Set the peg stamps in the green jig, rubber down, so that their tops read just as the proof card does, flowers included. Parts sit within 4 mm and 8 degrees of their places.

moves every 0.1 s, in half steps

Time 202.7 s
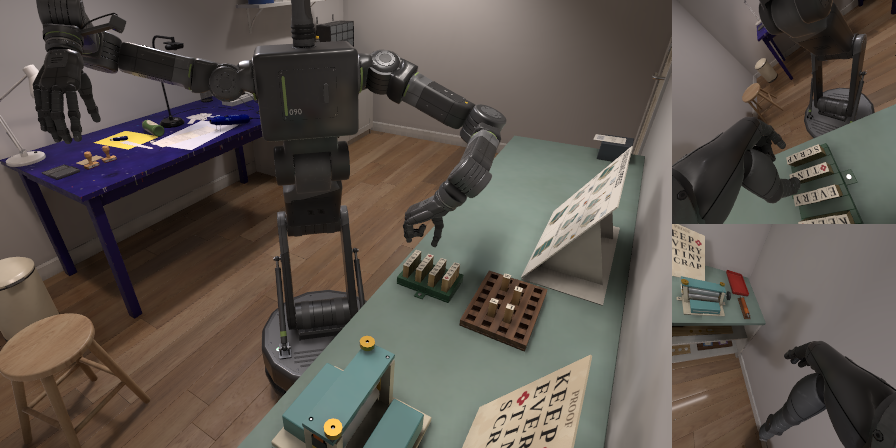C531 R375563451500600500513500401096t515488623i521606624m504606625r487607622l472604602e345541544 L553647472505600500593496464034t515487625i515419625m507457573r490461565l478460559e598596528

L627416531499432504500r500499501
L629442532499428504500
L631470530499426504500l500501501
L627492529499430504500
L615498525497436504500
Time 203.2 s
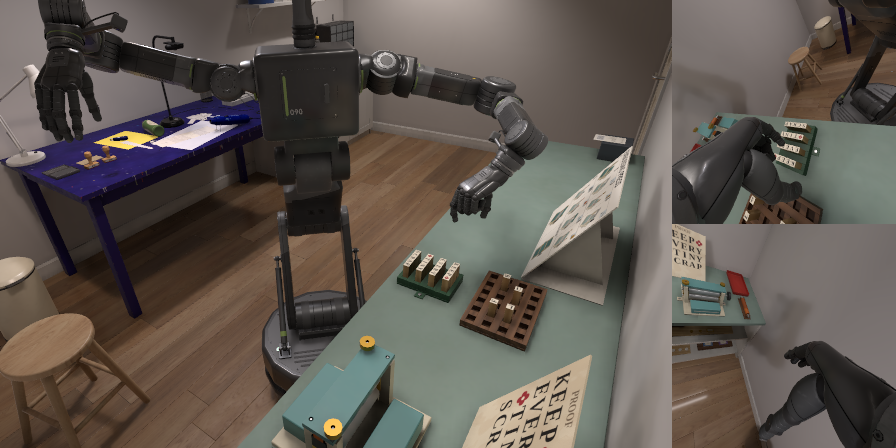C531 R376562451500600500513500401096t515488623i521606624m504606625r487607622l472604602e345541544 L584637480501600501597499523040t515491624i515416625m507457574r490460566l478461560e613583554

L594498520498450502500
L557500514498468500500
L527500507500484500500
L510500502500494500500
hold
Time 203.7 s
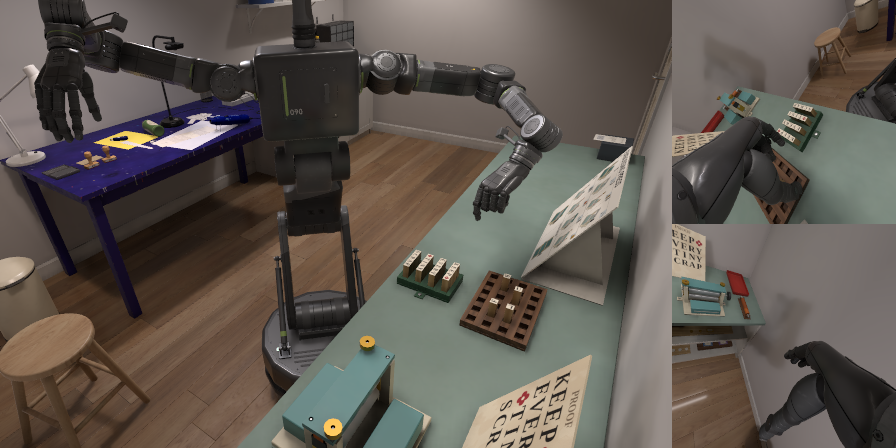C531 R376562451500600500513500401096t515488623i521606624m504606625r487607622l472604602e345541544 L595637482500600500590500543040t515491624i515416625m507457574r490460566l478461560e615577564

hold
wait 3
L496500499
L496500497
hold
hold
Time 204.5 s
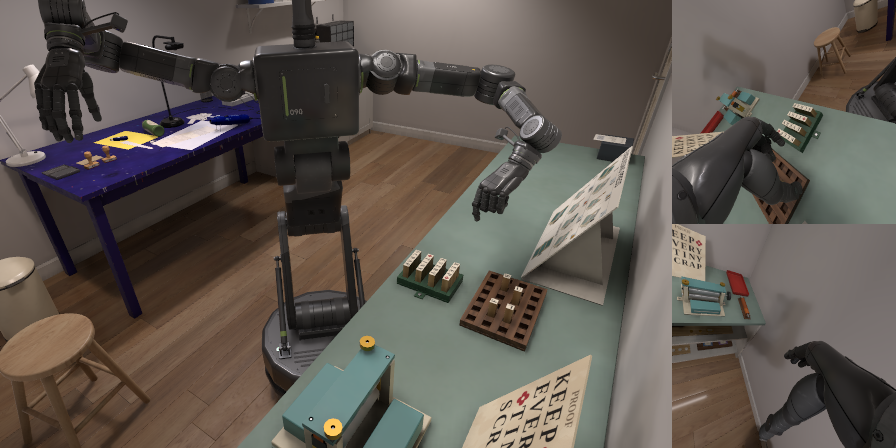C531 R376562451500600500513500401096t515488623i521606624m504606625r487607622l472604602e345541544 L594638482500600500590500543040t515491624i515416625m507457574r490460566l478461560e615577564

L500498500
hold
hold
hold
hold
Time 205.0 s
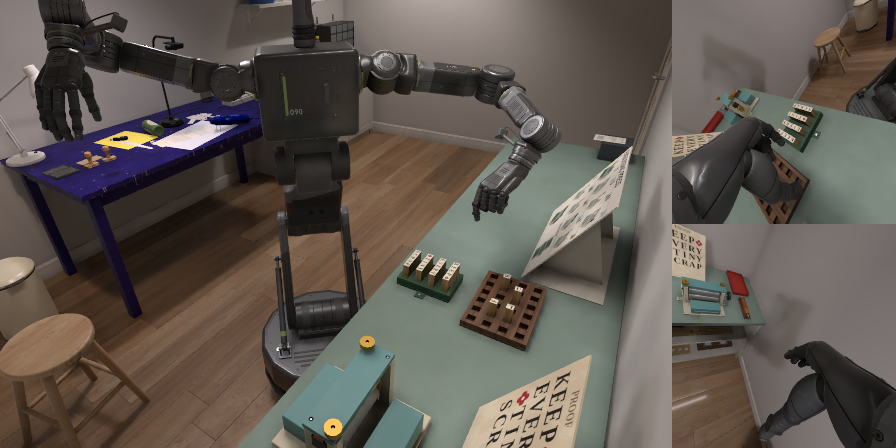C531 R376562451500600500513500401096t515488623i521606624m504606625r487607622l472604602e345541544 L594637482500600500590500543040t515491624i515416625m507457574r490460566l478461560e615577564

hold
hold
hold
hold
hold
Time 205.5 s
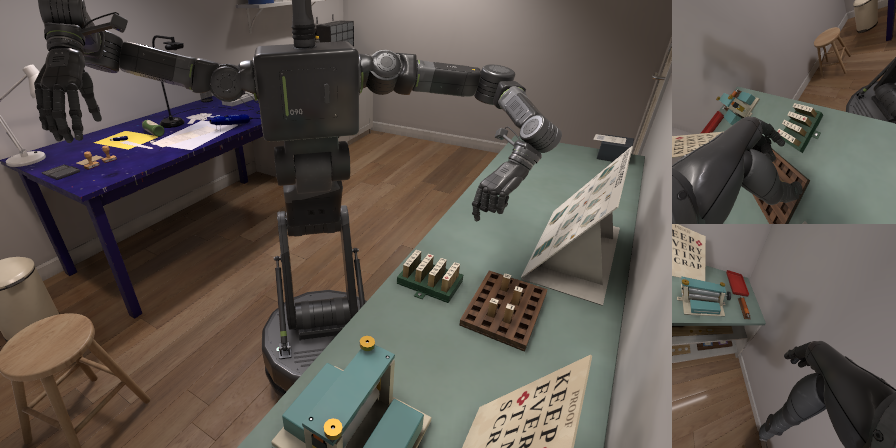C531 R376562451500600500513500401096t515488623i521606624m504606625r487607622l472604602e345541544 L594637482500600500590500543040t515491624i515416625m507457574r490460566l478461560e615577564

done
